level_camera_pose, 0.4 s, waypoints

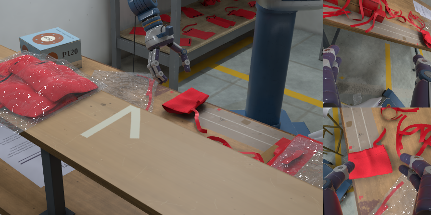R 50 713 1466, 42 80 -44, -77 5 -64, 80, tips 0 -50 146, 12 48 147, -12 48 147. L 593 687 1423, -66 57 -49, -73 -33 60, 126, tips 0 75 145, 12 -74 147, -12 -74 147. Camera 1598, 1 49 87, 100 -2 0
R513678616542580456423505436080t500500500i500500500m500500500 L648672606434557451427467560126t500500500i500500500m500500500

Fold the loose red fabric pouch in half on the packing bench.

R513680615529586458409511460053t500510500i500481500m500481500
